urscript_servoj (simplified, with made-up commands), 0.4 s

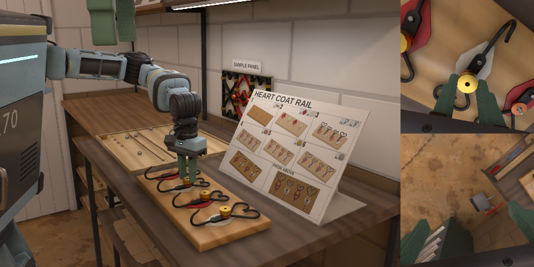R joints 147 57 -101 98 -60 113 -135, 380 -336 458, 0 0 -100, 0 100 0, 110. L joints 92 42 -99 103 80 -77 110, 443 197 57, 0 0 -100, -73 68 0, 26. Torso joints 503. Base. Camera 454 -714 457, 3 96 -29, 100 -4 -2
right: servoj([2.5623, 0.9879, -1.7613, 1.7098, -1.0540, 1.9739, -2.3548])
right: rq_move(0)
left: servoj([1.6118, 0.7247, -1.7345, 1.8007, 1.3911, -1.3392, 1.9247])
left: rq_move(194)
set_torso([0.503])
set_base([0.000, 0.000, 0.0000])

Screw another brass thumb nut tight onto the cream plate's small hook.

right: servoj([2.5621, 0.9884, -1.7615, 1.7111, -1.0537, 1.9736, -2.3542])
left: servoj([1.6450, 0.7156, -1.7808, 1.8017, 1.4057, -1.3186, 1.0393])
left: rq_move(212)
